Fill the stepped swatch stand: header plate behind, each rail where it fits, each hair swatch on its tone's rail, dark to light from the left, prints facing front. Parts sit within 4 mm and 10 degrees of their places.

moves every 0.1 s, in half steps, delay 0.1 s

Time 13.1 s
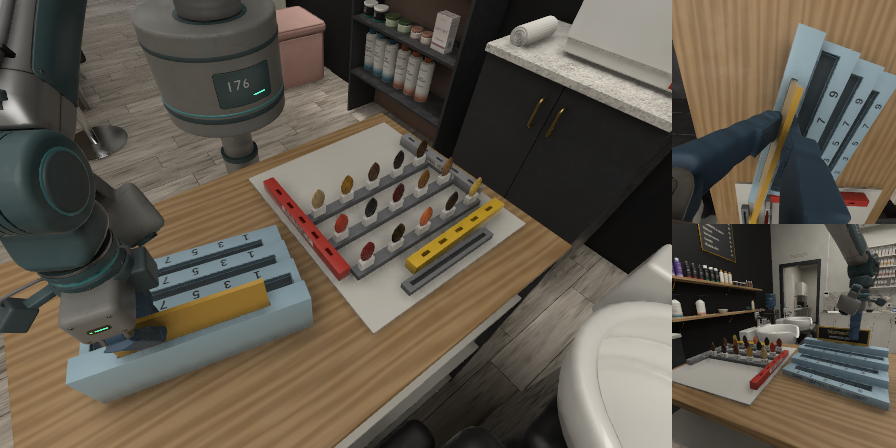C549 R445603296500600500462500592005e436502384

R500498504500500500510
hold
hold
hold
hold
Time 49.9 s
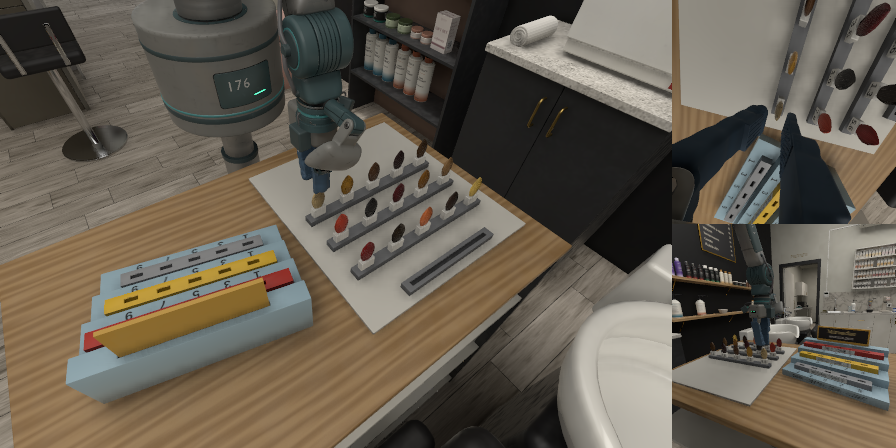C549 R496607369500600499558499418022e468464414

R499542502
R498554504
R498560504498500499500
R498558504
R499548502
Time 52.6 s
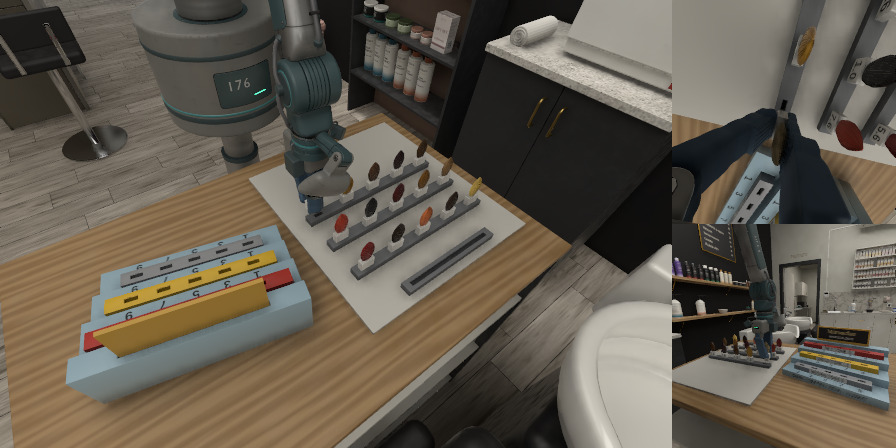C549 R492620367500600499556499417011e468472408

R407490453502508501500
R407490453500508500500
R407492453499508502500
R406492455499508502500
R406492455499508502500
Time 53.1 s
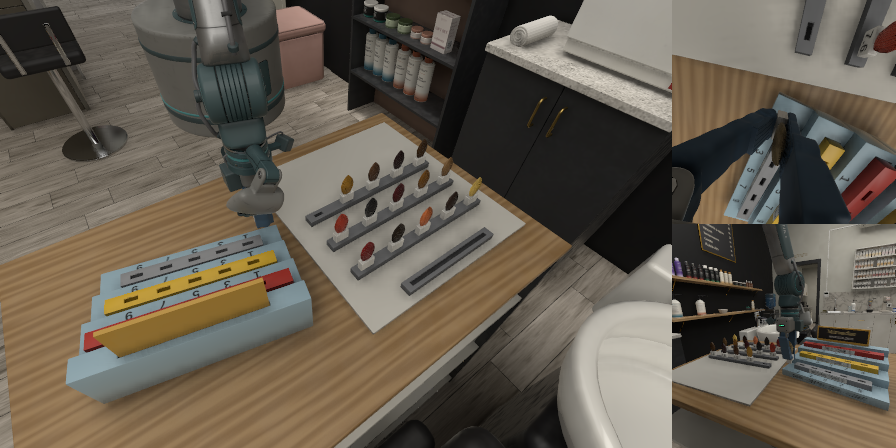C549 R468617354501600499551499414011e452471401

R407490453499508502500
R407492453499508502500
R409492454499508502500
R409492454499510502500
R409492454499510502500
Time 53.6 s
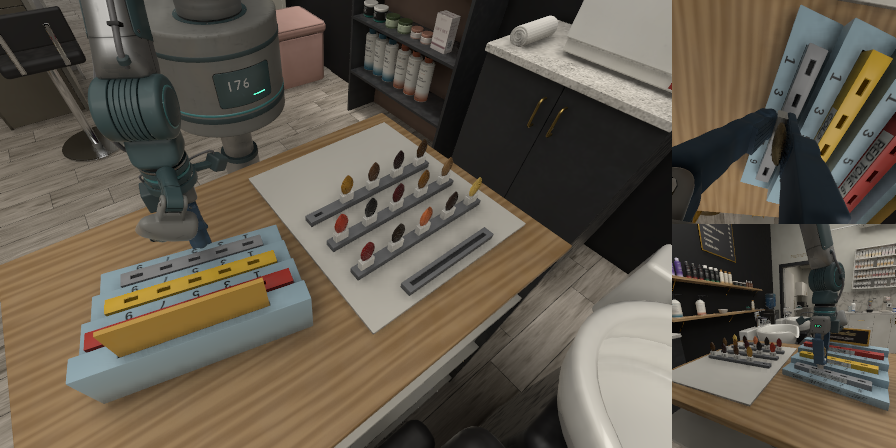C549 R442615341500600500544500410011e436474396

R412496455499508502500
R421502461499506502500
R444508473500504500500
R467508484498504499500
R486504497497502501500
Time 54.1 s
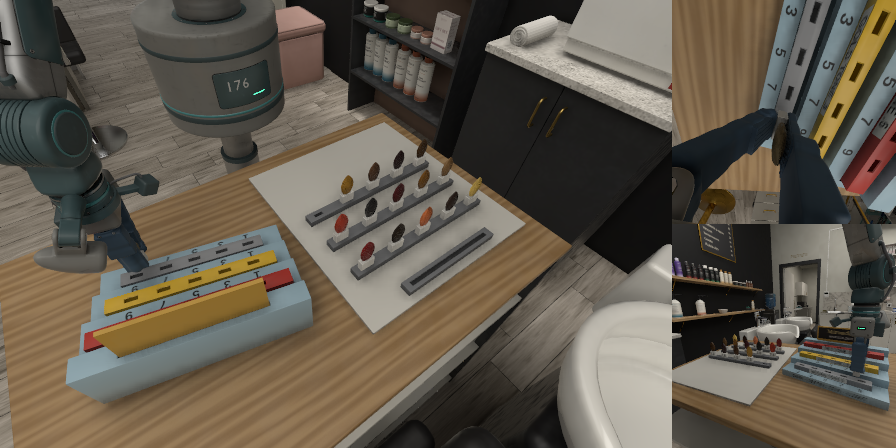C549 R421616329500600500538500407011e423480392

hold
hold
hold
hold
R500500500
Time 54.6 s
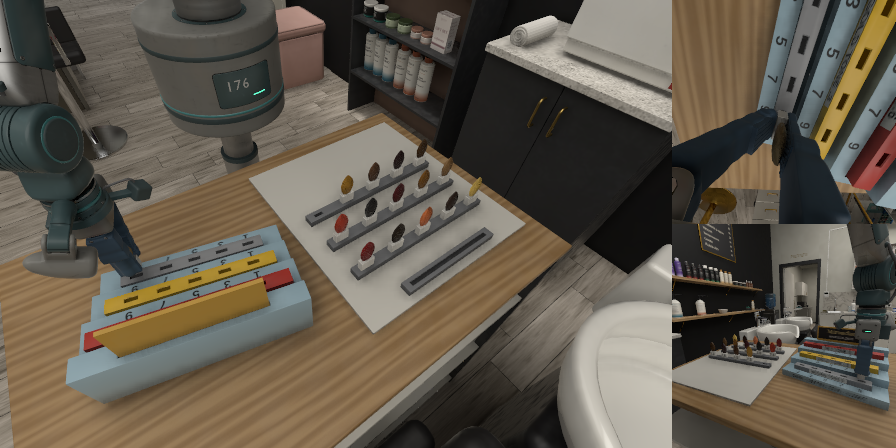C549 R419617328500600500537500407011e422481392

R499504497
R500506500
R499508502
R501508503
R501508503
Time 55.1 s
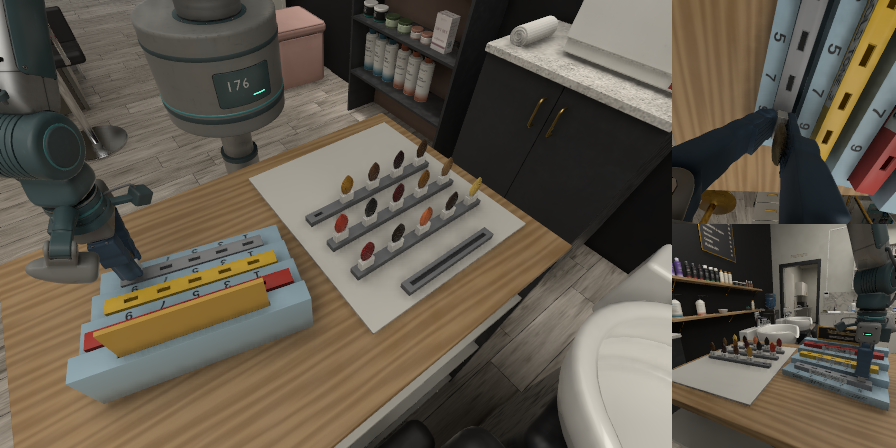C549 R419619328500600500537500407011e422483391

R501506503
R501506503
hold
hold
hold
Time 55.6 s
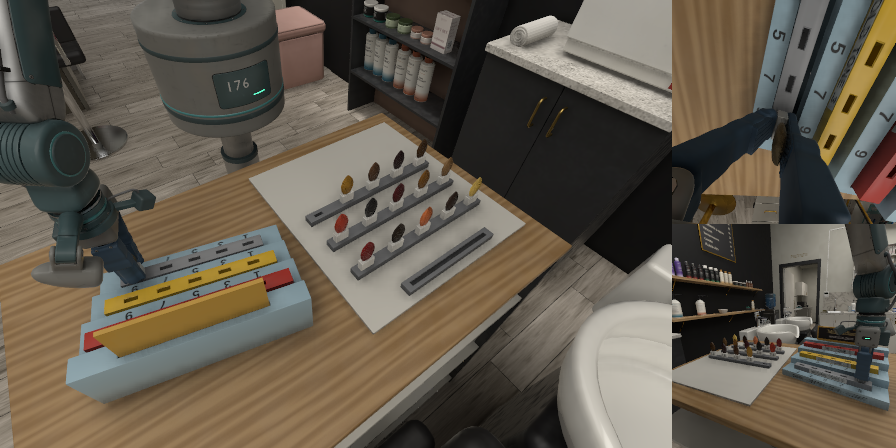C549 R419621327500600499537500407011e422485390

R498498504500500500512
hold
hold
R501496503
hold
hold
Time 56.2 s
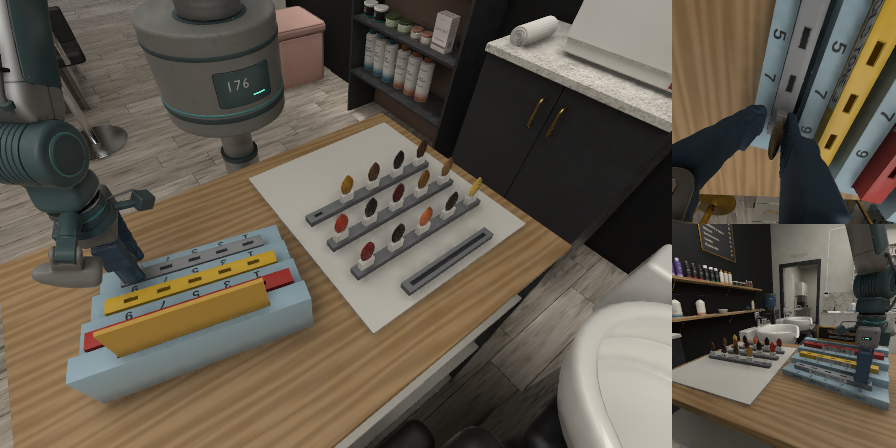C549 R419621327500600500537500407023e422485390

R502478501
R503456497
R503424497
R504404502
R516402509
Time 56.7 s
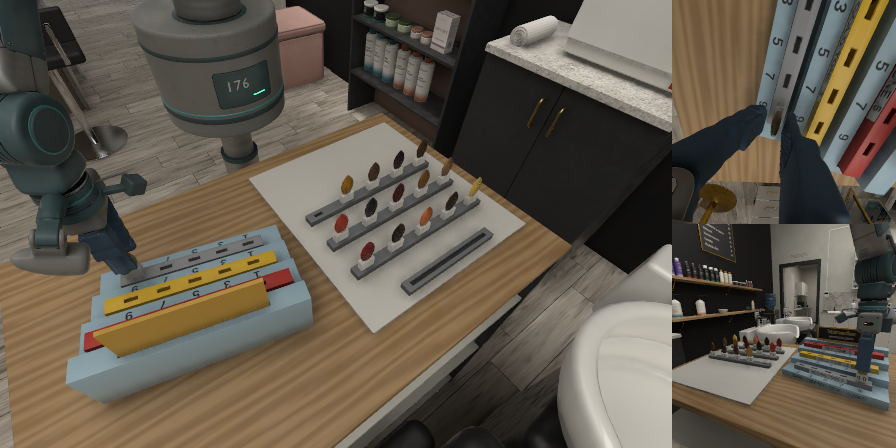C549 R419610327500600499537499407023e422479393

R537420522500498500500
R566450534500496500500
R588476545500496500500
R599494549502496501500
R599502549502494501500
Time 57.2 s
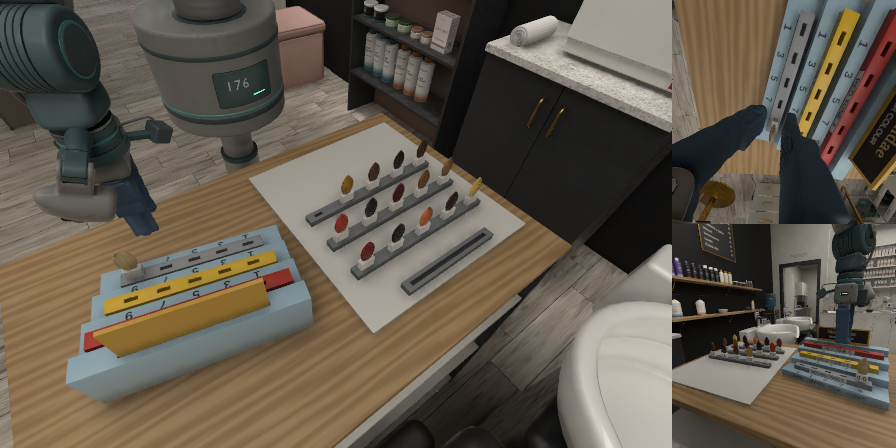C549 R435596334499600499539499408023e429465402

R599506549
R599506549501496498500
R599506547501494498500
R599506547
R601506548500496500500
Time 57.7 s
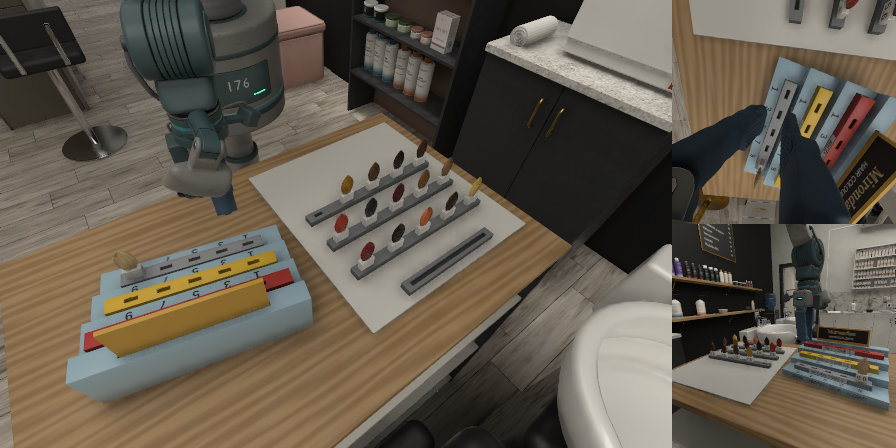C549 R462598347499600499544500410023e444461406

R601506548498496499500
R599506547499494497500
R599506547501494498500
R599506547
R601506548501496498500
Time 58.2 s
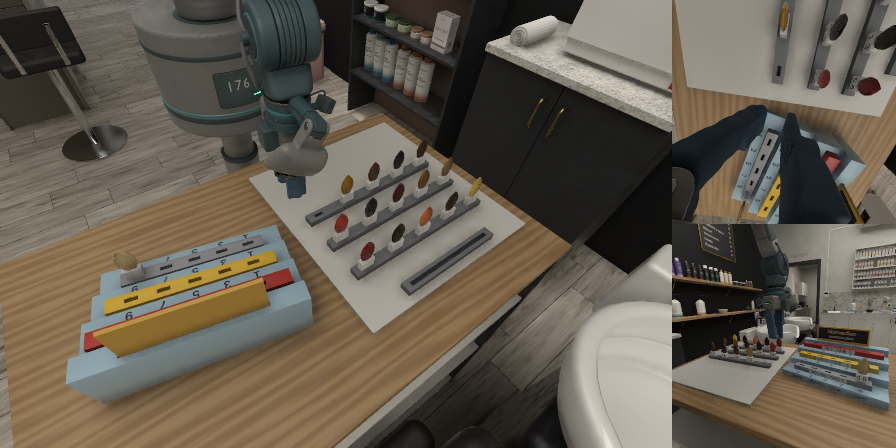C549 R489600359499600499547499412023e460461412

R599506547501494498500
R599508547501494498500
R600508546501496498500
R600506546501496498500
R598506545501496498500
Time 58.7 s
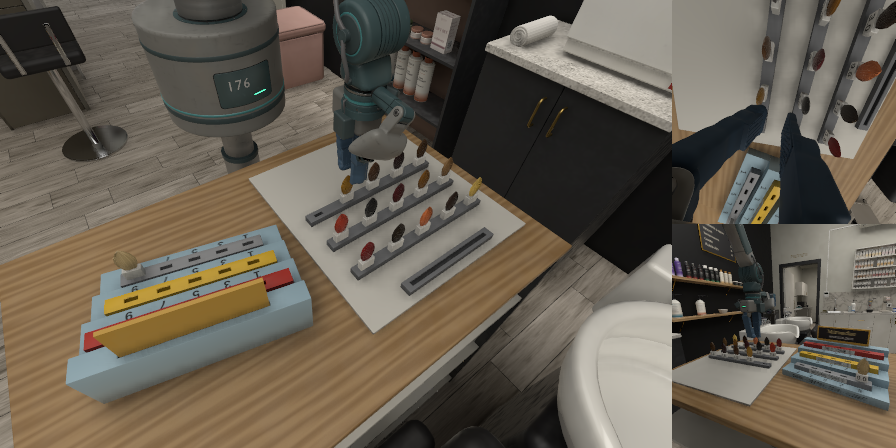C549 R516603372499600499551499414023e476465419

R598508547501494498500
R598506547
R598506547499496497500
R598506545499494497500
R598508545500494500500
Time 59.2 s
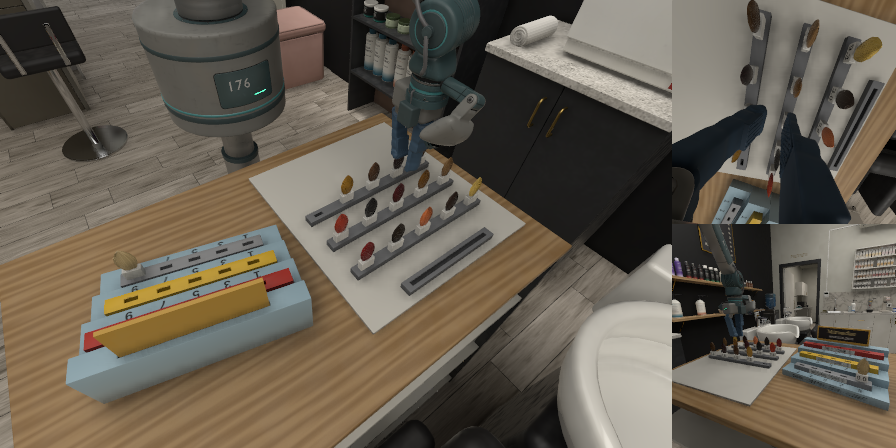C549 R543605384500600499554499416023e491471426

R595506543500496500500
R585506541501496498500
R563502530
R538500518
R516498509
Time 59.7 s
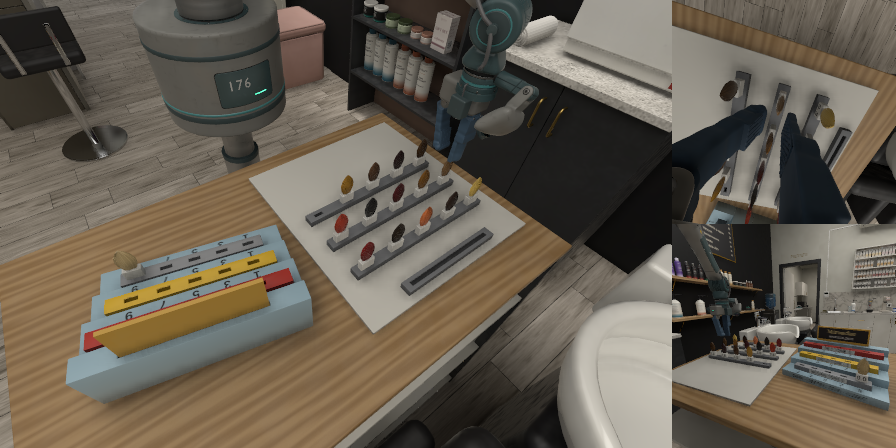C549 R565607394499600499557500418023e503481433

hold
R497498501
hold
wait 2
R494496500
hold
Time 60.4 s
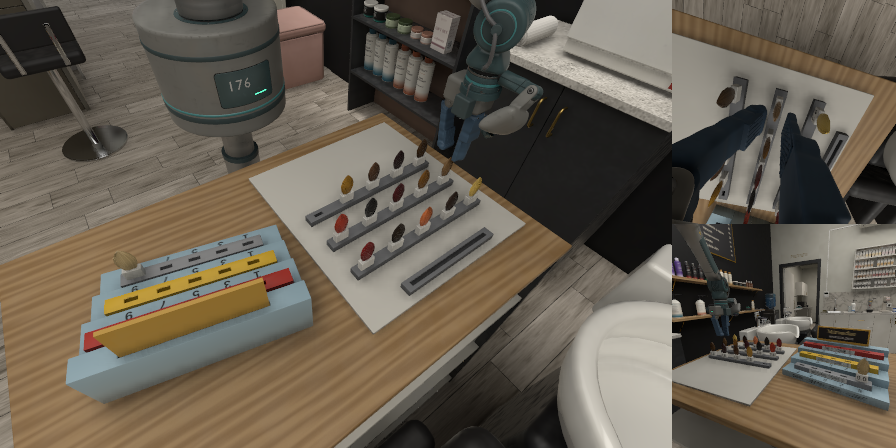C549 R567607395500600499557499418023e504482434

R494496498
R496498498500498500500
hold
hold
R496508505
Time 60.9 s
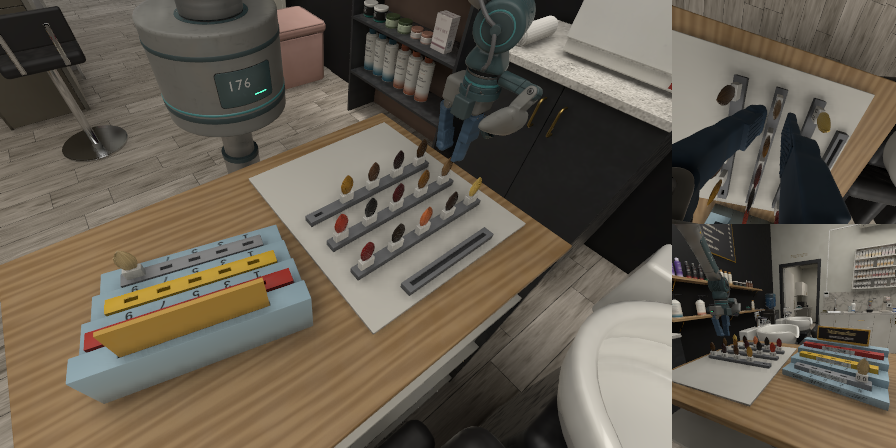C549 R566607394500600499558499419023e504482434

R497522507
R496542505
R497554501
R496560500
R498556499
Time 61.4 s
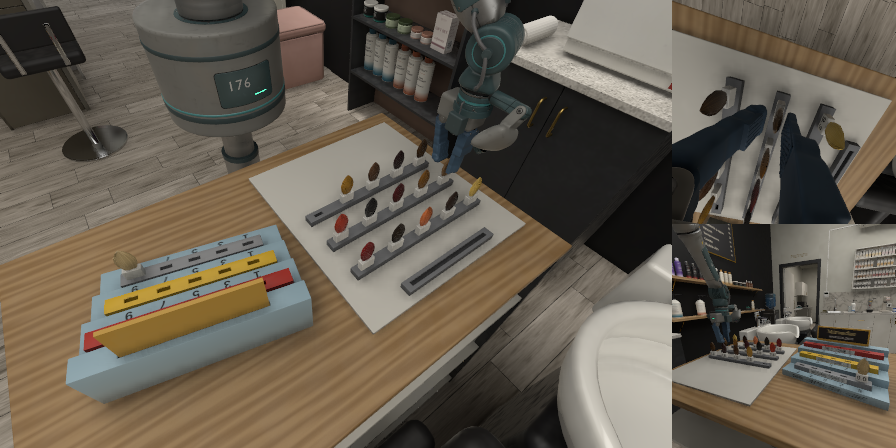C549 R566618395500600499558500419023e506488433

R497544501
R497530503
R494512504
R494502504
hold
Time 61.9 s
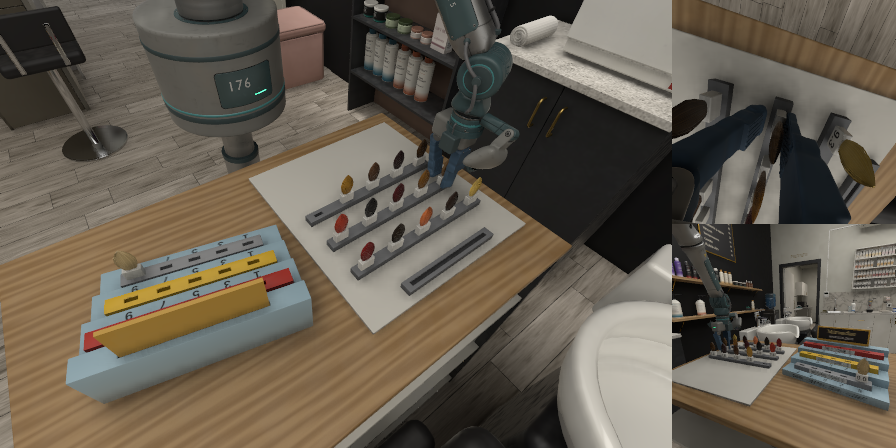C549 R566627395500600499558499419023e509495431

hold
R497496501500500500486
hold
hold
hold
R497498501500500500497
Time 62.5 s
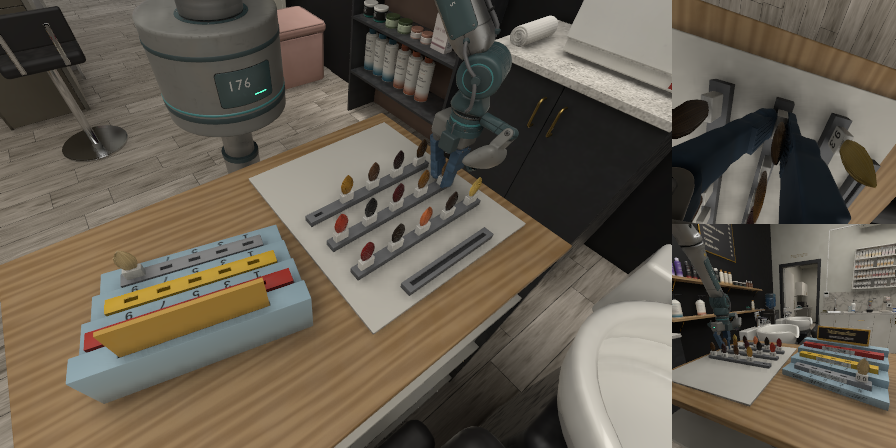C549 R566627396500600499558499419011e509495431

hold
R497496501500500500497
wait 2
R496480500
R496458500
R496430498
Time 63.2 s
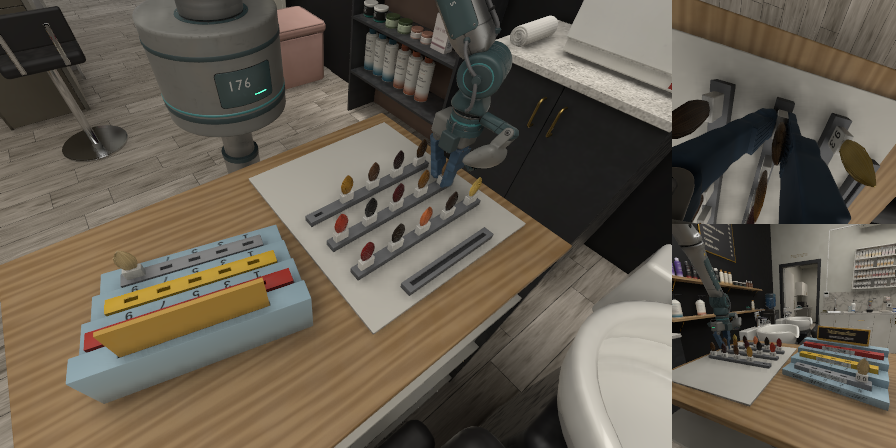C549 R566626396500600499558500419011e508494431

R488416497
R463424485500502500500
R432444470500504500500
R411470459500504500500
R403488456500504500500
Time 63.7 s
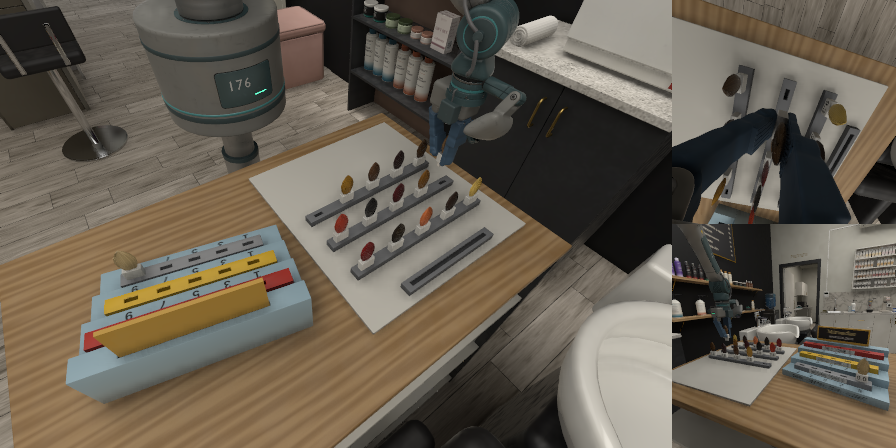C549 R558608392500600499557499418011e501479432

R401498457502504501500
R401500457500506500500
R400502459499506502500
R401500457499504502500
R401502457499504502500
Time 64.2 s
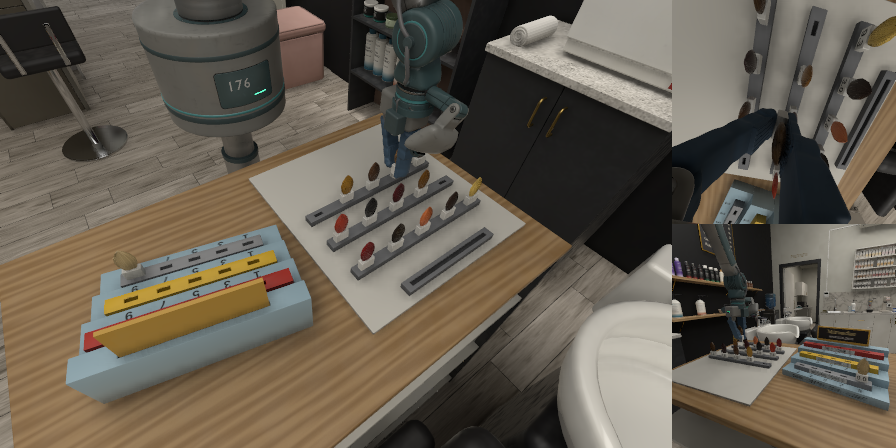C549 R533608380501600499553499415011e488471423

R399502456500506500500
R401502457500506500500
R401502457499504502500
R401504457499504502500
R403506458499506502500
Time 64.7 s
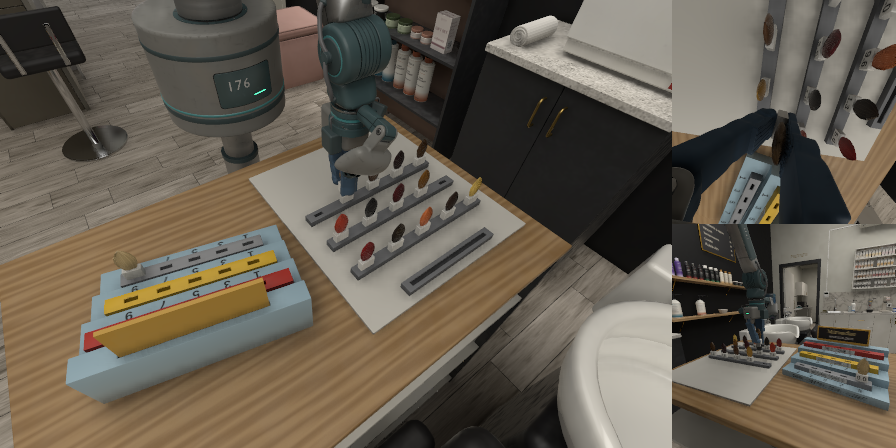C549 R506609368501600499550499413011e474468414

R403506458499506502500
R403506458499504502500
R403504458500504500500
R403504458500506500500
R403506458499506502500
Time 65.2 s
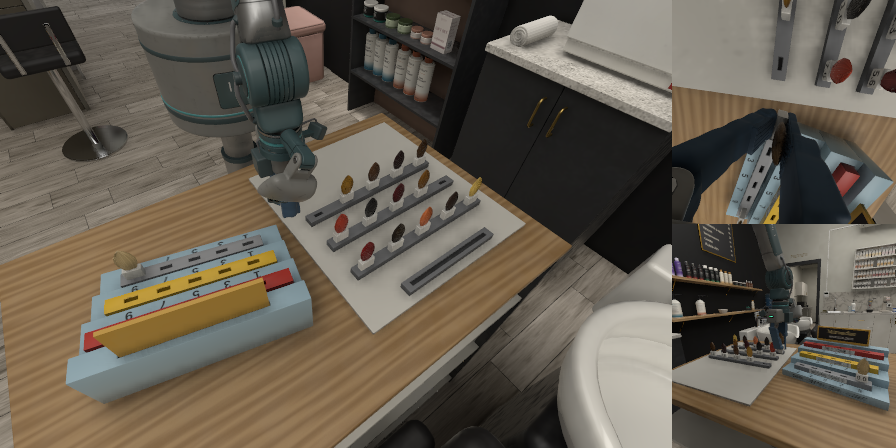C549 R480611355500600499546499411011e459469405

R403506458499504502500
R405504459499504502500
R405504459499506502500
R405506459499506502500
R405506459497506501500
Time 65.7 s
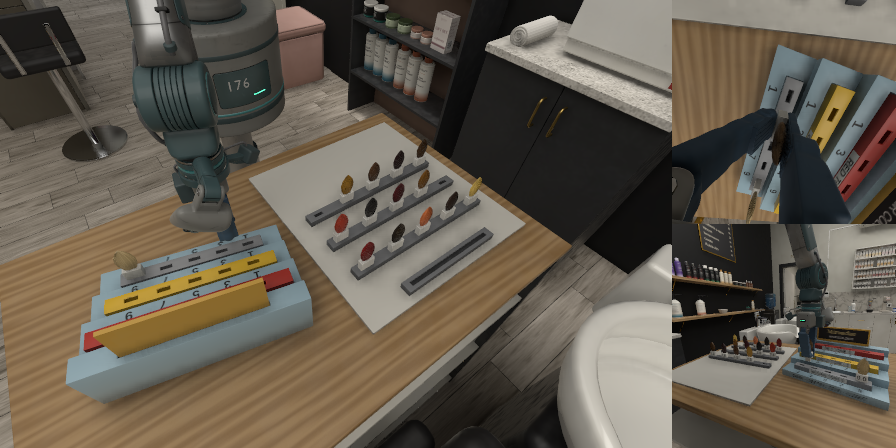C549 R454613343500600500541500409011e443472398

R408504460
R418504464499504502500
R441506476
R466510488
R487506495
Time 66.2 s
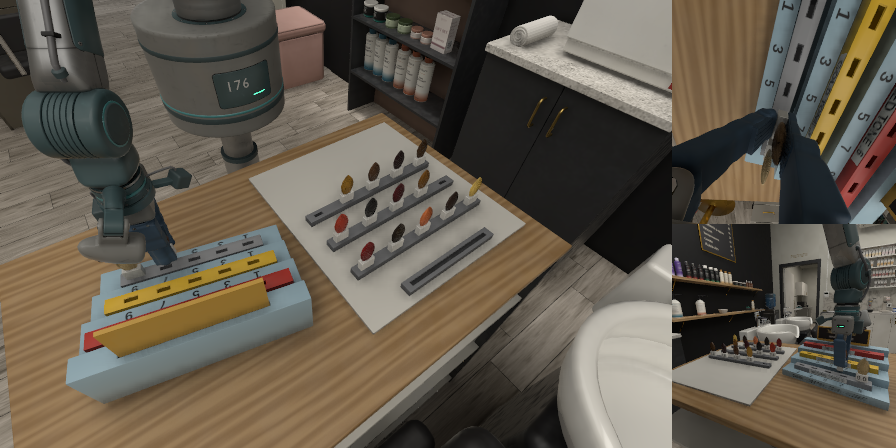C549 R431616333500600500538500407011e429478393

R497500501
hold
hold
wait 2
R503496503
hold
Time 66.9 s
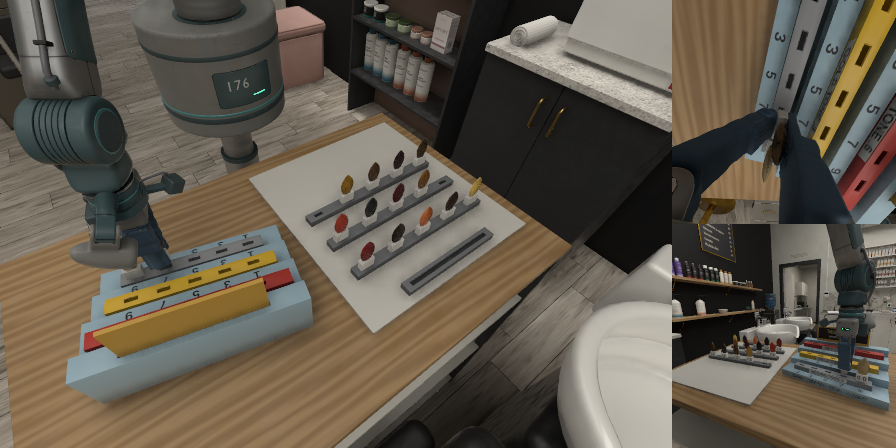C549 R430617332499600499538500407011e428479393

R502496505
hold
hold
hold
R499500502
R499502502
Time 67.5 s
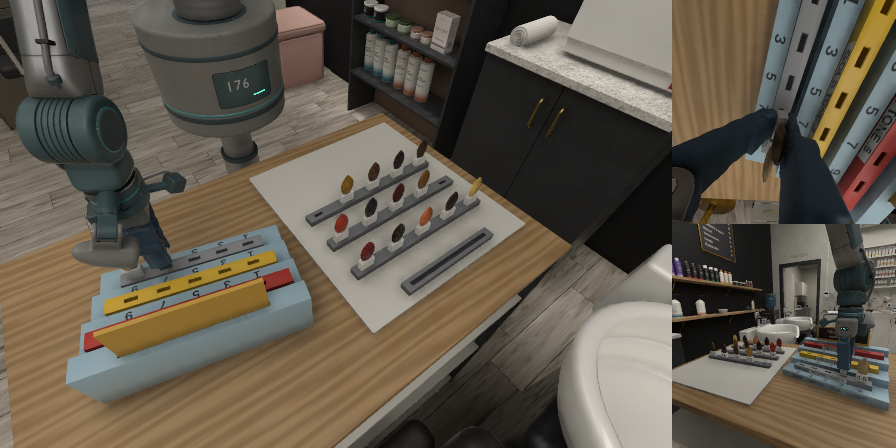C549 R430617332499600499538500407011e429479393

R498506504498502499500
R498508504
R500508504
R501508503
R501508503
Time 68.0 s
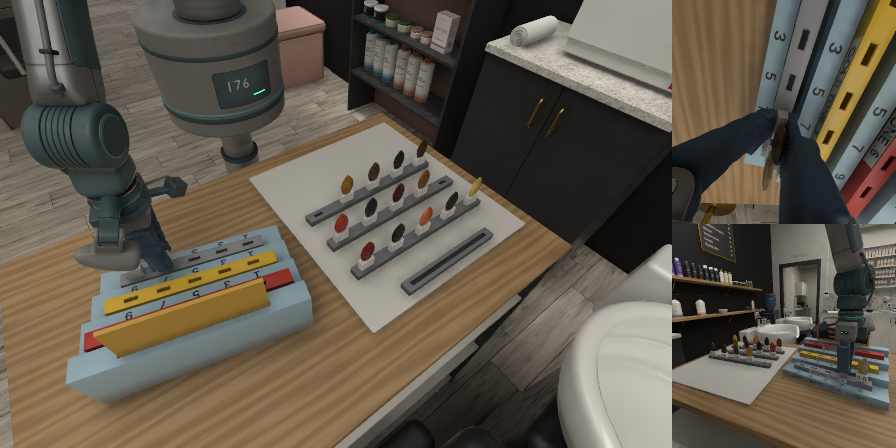C549 R430619332500600499537499407011e428480392

R501508503
R501506503
hold
hold
hold
R500496504500500500512
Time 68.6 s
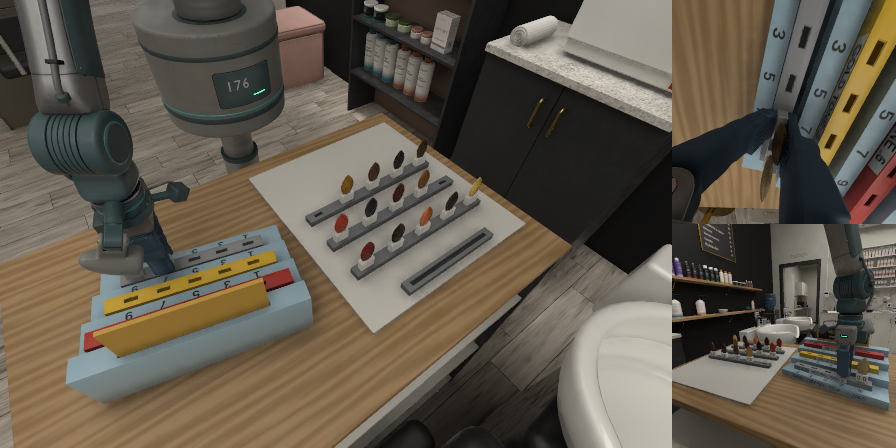C549 R430621332500600499537499407011e428482391

hold
hold
hold
R499498502
hold
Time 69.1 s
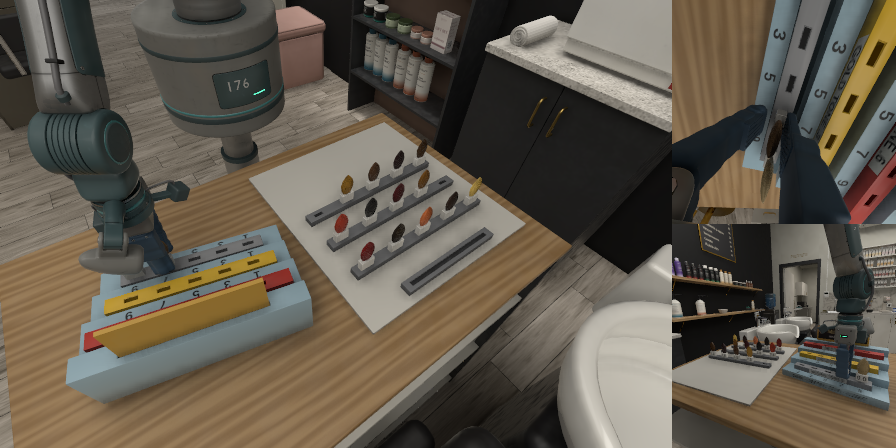C549 R430621332500600499537499407023e428482391

hold
hold
hold
R502478501
R503456497
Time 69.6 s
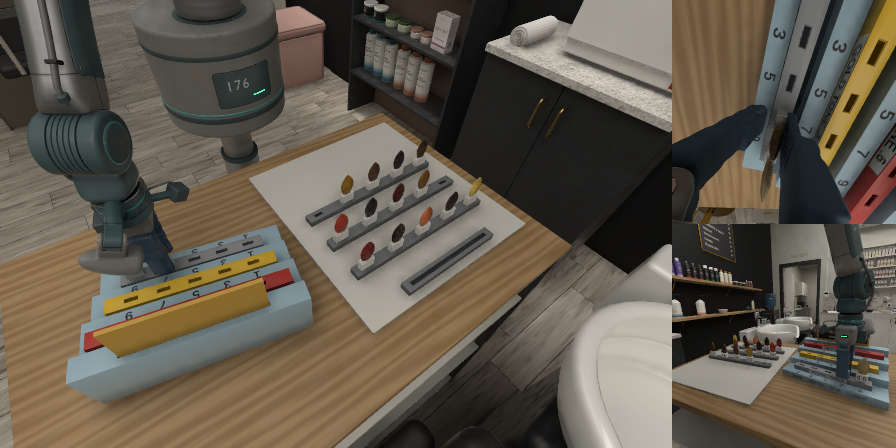C549 R430621332500600499537499407023e428482391

R503424497
R504406502
R515404511500498500500
R532420522
R558448539502496501500
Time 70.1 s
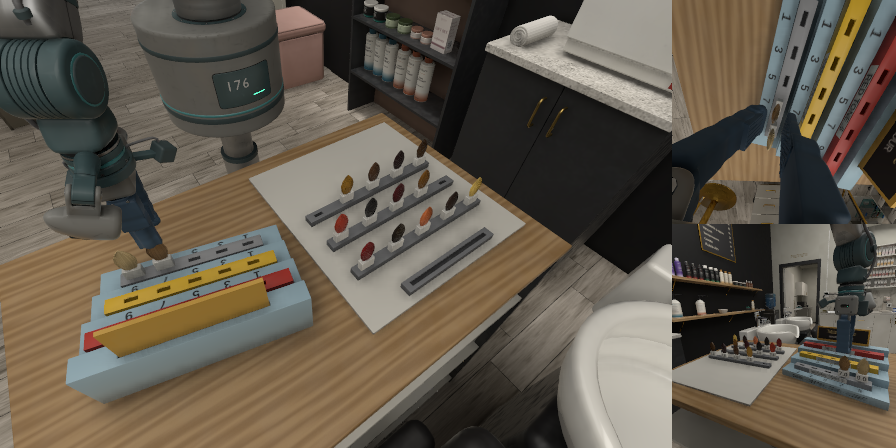C549 R432601333500600498537499407023e429469399

R580474552503494499500
R592494561501492498500
R592506561500492500500
R592510561500494500500
R593510558500494500500
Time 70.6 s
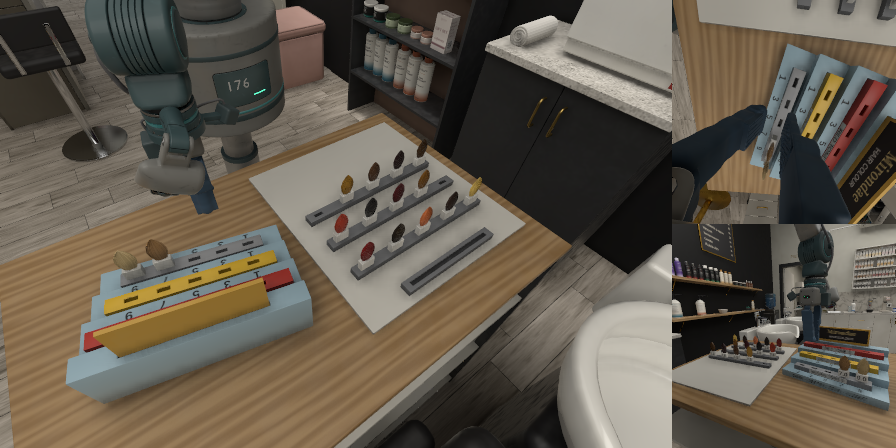C549 R454597347499600499543499410023e440460407

R593510558501494498500
R593510558501492498500
R592510560501492498500
R593510558500494500500
R593510558500494500500
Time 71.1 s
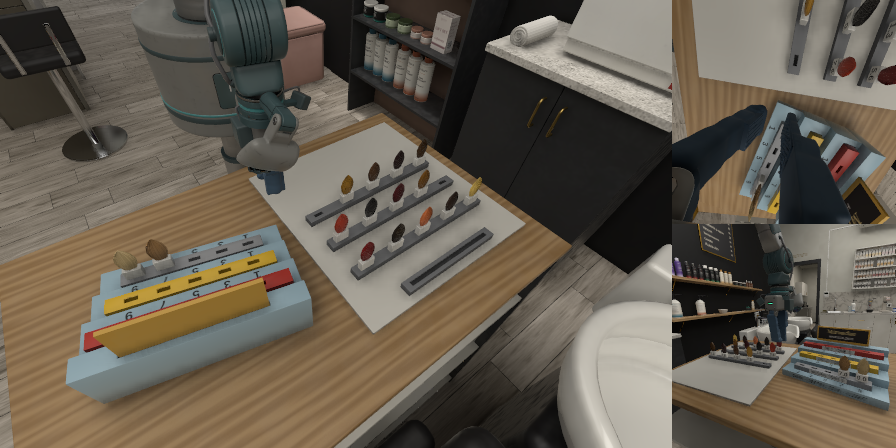C549 R479601362500600498548499412023e455459412

R593510558501492498500
R591510557501492498500
R591510557501494498500
R593512558501494498500
R591512557501494498500
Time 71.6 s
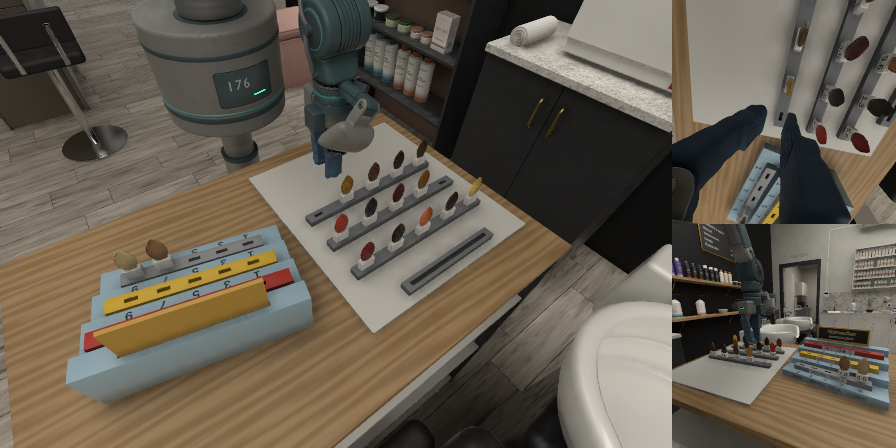C549 R504604377500600499554499416023e471460419

R587510555501494498500
R581508551501494498500
R558506537501494498500
R536504523
R516500509
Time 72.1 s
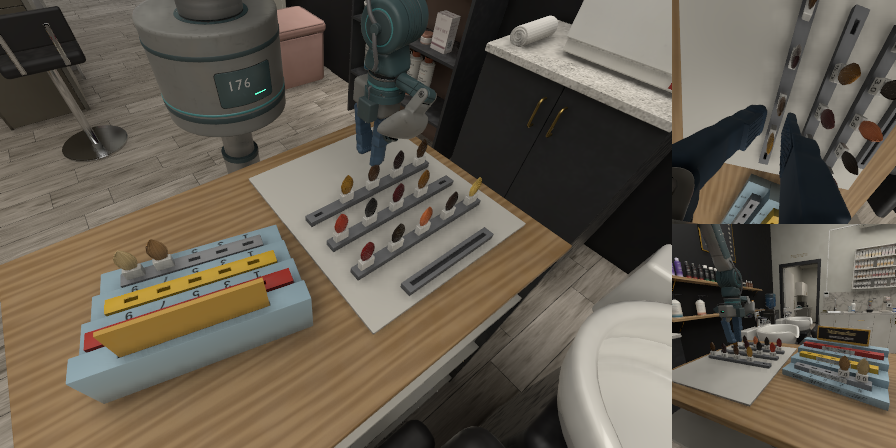C549 R525607390500600499558499419023e485464427

hold
hold
hold
hold
R496496500
hold
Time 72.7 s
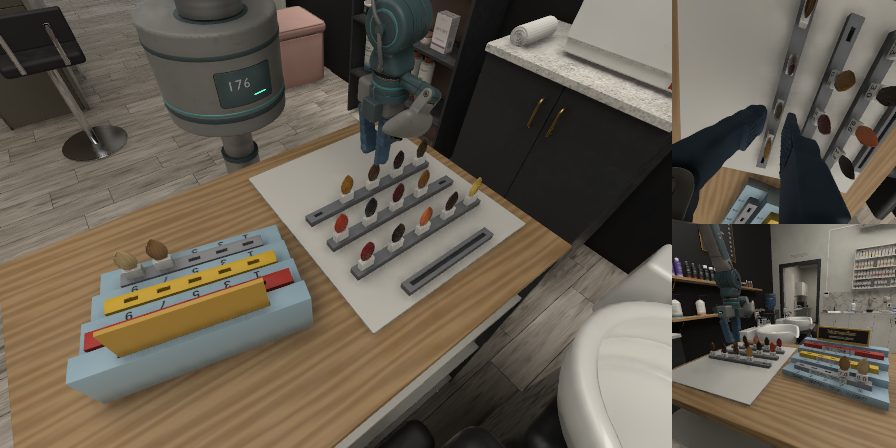C549 R526607390500600499558499419023e486465427

hold
R497498501
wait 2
R498510499
R498524499
R497542501
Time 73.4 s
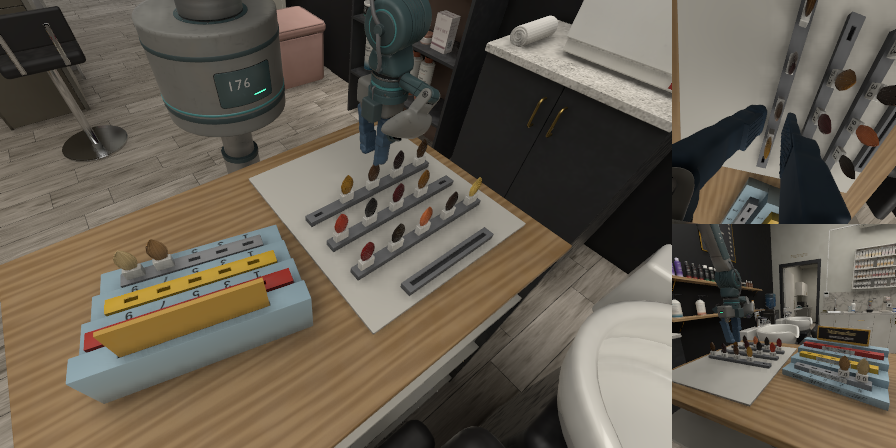C549 R526608390500600499558499419023e486465427

R497554501
R497560501
R497558501
R497546501
R497530501
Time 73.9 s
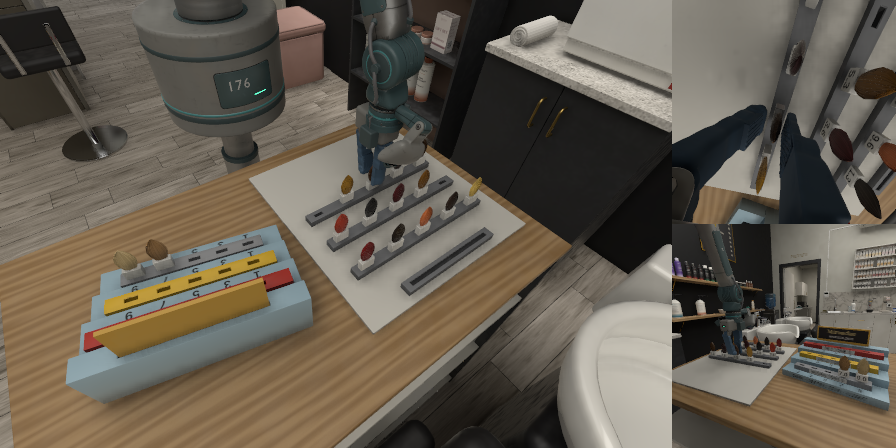C549 R526623390500600499558499419023e491476422

R497514503
R495502507
hold
hold
hold
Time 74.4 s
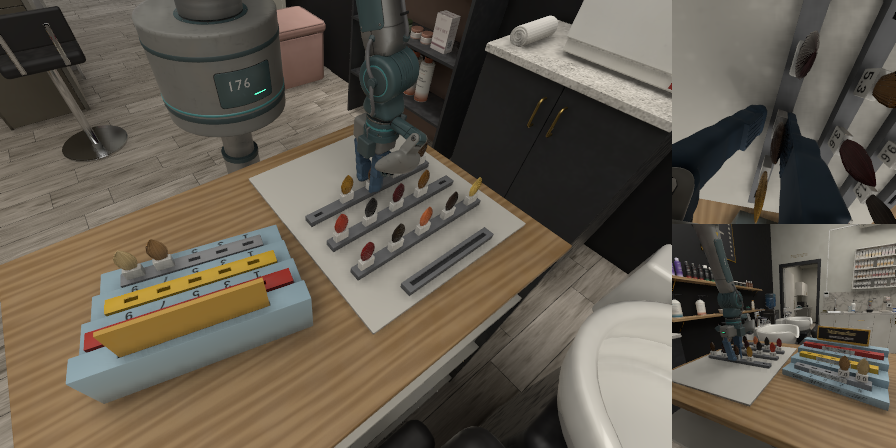C549 R525627390500600499558499419023e492479421

R497498501500502500486
R497498501
hold
hold
hold
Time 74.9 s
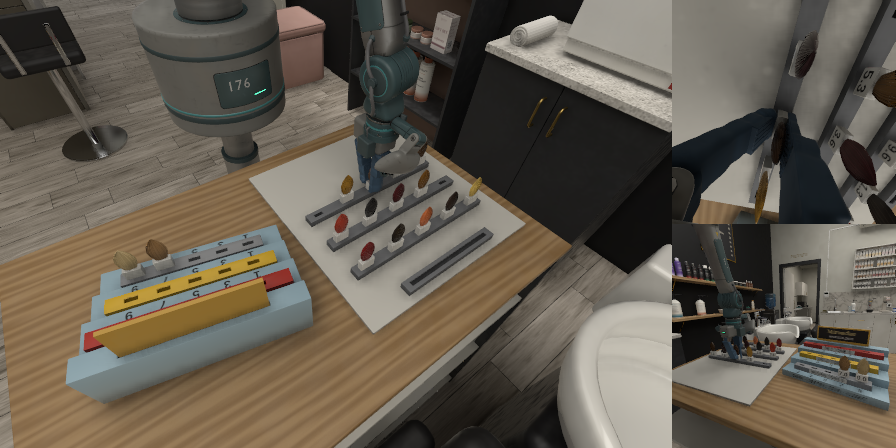C549 R525627390500600499557499418011e492479421

R497498501500500500497
R497498501500500500497
hold
hold
R497480501
R497458501
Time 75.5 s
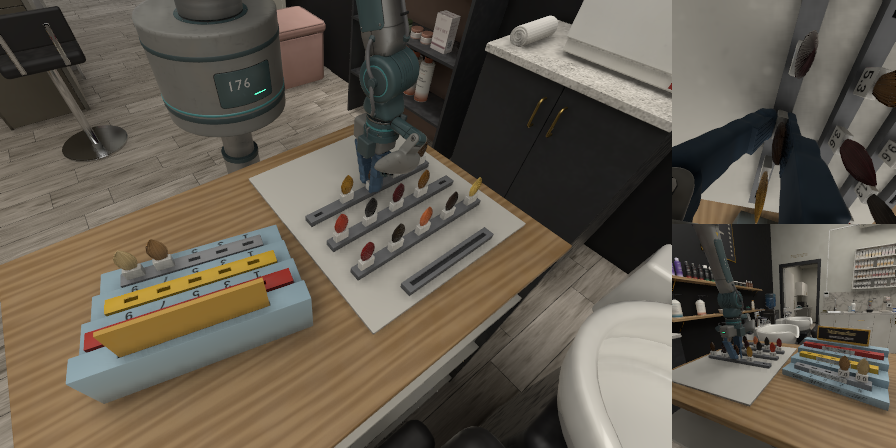C549 R525627390500600499557499418011e492479421

R496428500
R491410496
R475410483
R451428471500504500500
R429456456500506500500
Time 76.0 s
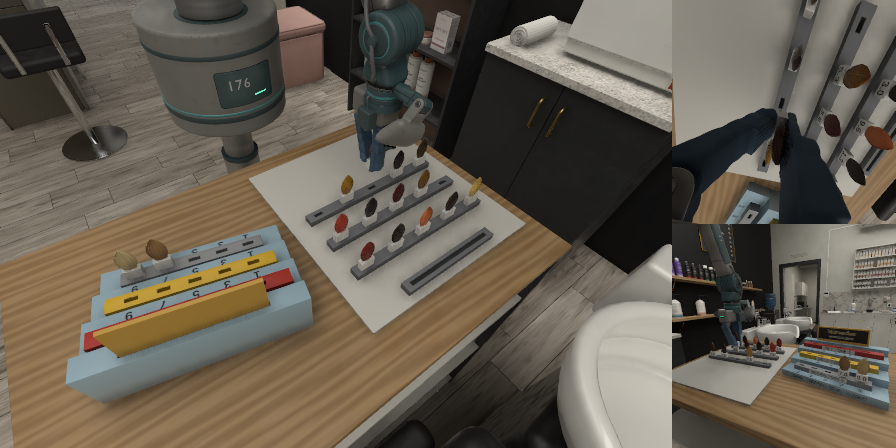C549 R523609389500600499557499418011e485465426

R414482447502506501500
R409502443502508501500
R408510445499508502500
R409514447499506502500
R409512447499506502500
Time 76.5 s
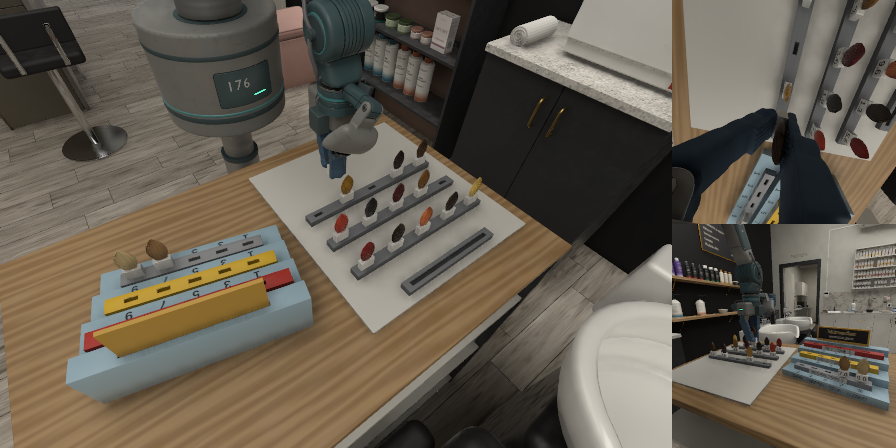C549 R501605375501600499552499415011e471461418

R410512446497508501500
R412512446497508501500
R412514446500508500500
R412514446500508500500
R410514446499506502500
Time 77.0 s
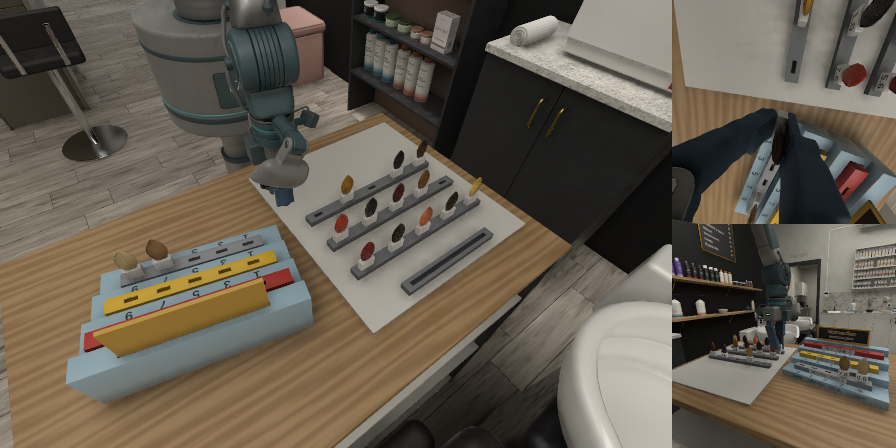C549 R477609360501600500546499411011e457465407

R412512446499506502500
R412512446497508501500
R414512447497508501500
R417512449499506502500
R426512454499506502500
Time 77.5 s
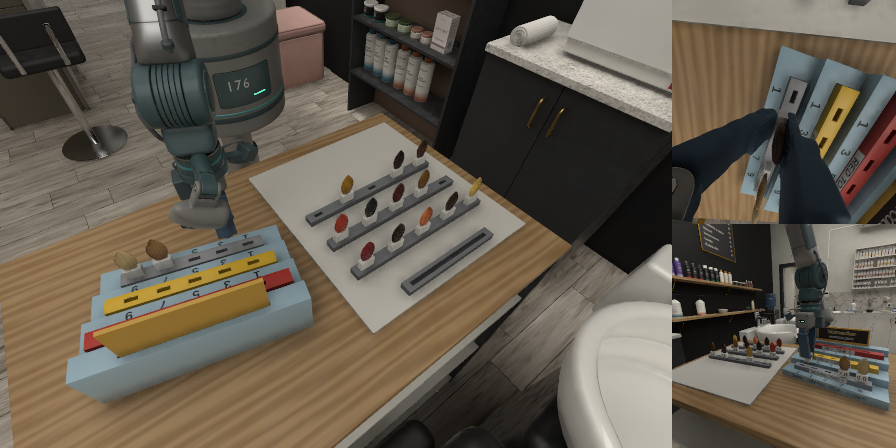C549 R453613344501600499540499408011e442471398

R446510469
R469510485497502501500
R487504495
hold
hold
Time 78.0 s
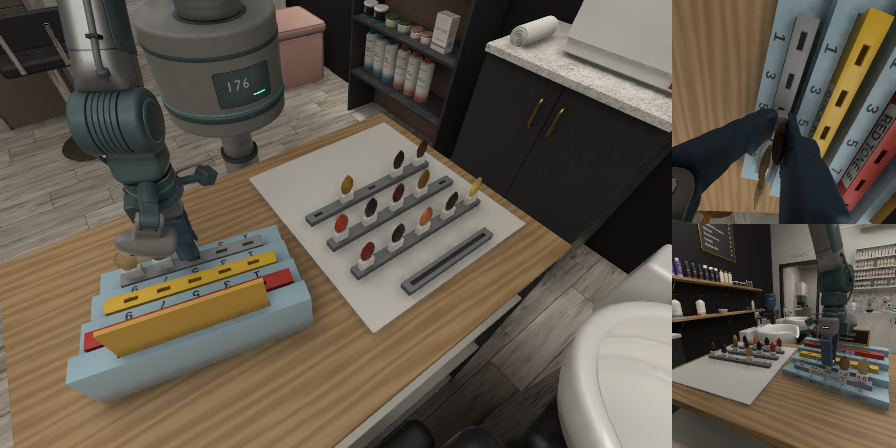C549 R441617336500600499537499407011e435477394

hold
R501498503
hold
R505498504
hold
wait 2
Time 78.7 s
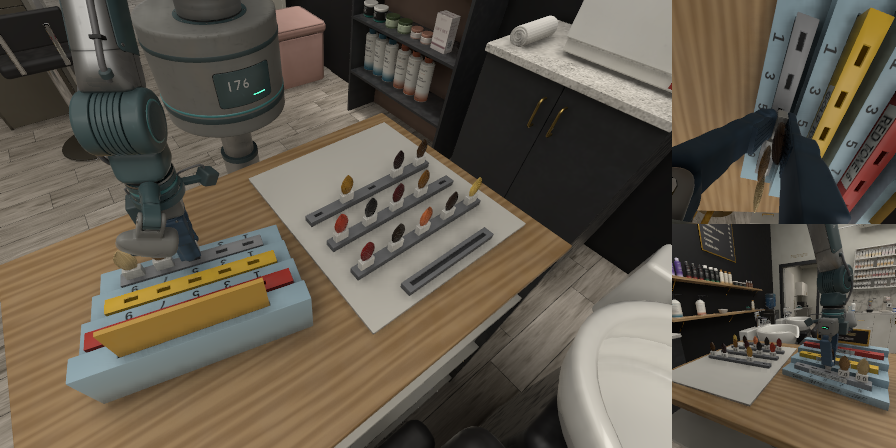C549 R441617336500600499537499407011e435477394

hold
R500500504
R498504504
R498508504
R501508503
R501508503
R501508503
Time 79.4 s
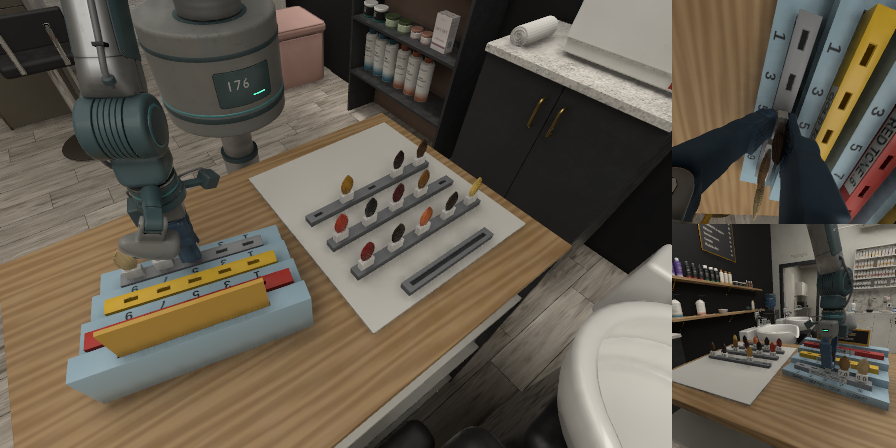C549 R441619337500600499537499407011e435478393

R498508504
R500506504
R501502503
hold
hold
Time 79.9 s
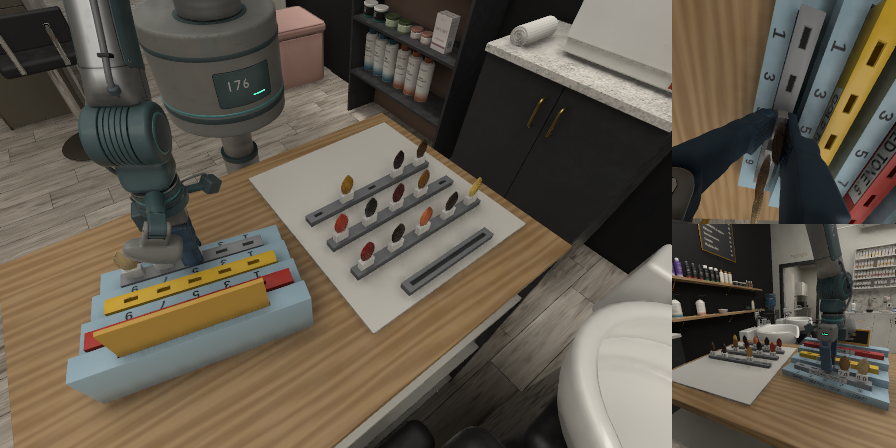C549 R441621337500600499537499407011e435480393

R501496503500500500511
hold
hold
hold
hold
R498498504
